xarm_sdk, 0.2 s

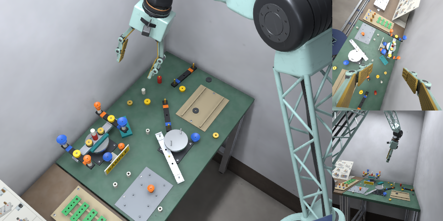R 827 -144 377, 19 30 -93, 95 20 26, 114. Base. Camera 240 432 1312, 34 -43 -84, -80 -60 -1
arm.set_servo_cartesian([827.4, -144.0, 377.3, 164.7, -14.4, 105.9])
arm.set_gripper_position(552)
base.move(0.0, 0.0, 0.0)

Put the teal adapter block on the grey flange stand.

arm.set_servo_cartesian([836.7, -114.4, 328.3, 166.0, -24.5, 89.5])
